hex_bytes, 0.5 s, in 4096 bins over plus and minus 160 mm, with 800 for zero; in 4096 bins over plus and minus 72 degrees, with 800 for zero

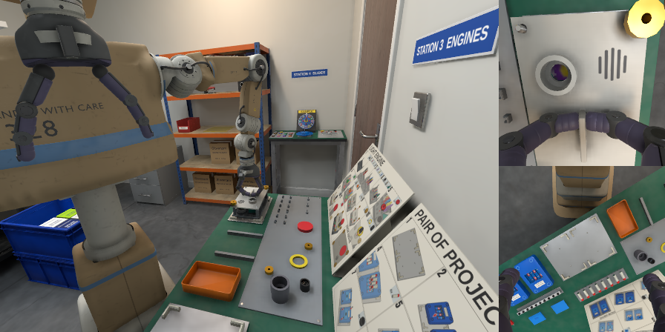R -227 59 319, 0 100 0, 75 0 66, 126, tips 0 -74 146, 0 74 147. L -22 447 851, 3 100 0, -96 3 28, 0, tips 0 9 130, 0 -8 131. Base. Camera 1287, -2 34 94, 100 7 0

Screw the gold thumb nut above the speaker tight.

8017FB7FF80080080000080080080080080080080180282B800800800FFF800800800800800800800800800
